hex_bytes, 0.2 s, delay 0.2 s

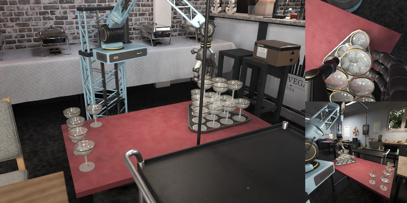R 303 458 1471, 0 100 0, 76 0 65, 101, tips 0 -62 176, 30 52 179, 0 63 178, -30 52 179. Base. Camera 689, 0 39 92, 100 1 0

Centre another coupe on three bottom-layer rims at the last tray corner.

8037FF797800800800545800800800800800800800800800800800800800800800
